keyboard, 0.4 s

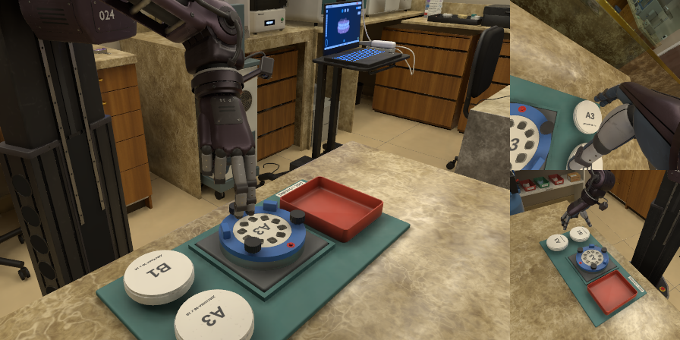R -28 258 463, -8 99 6, 31 8 -95, 81, tips 13 -11 103, 20 89 104, 5 90 105, -9 34 56, -18 33 50. Base. Camera 427, 0 45 89, 100 0 0

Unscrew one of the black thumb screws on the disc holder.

> d21 f15 w25 k3 e9 l4
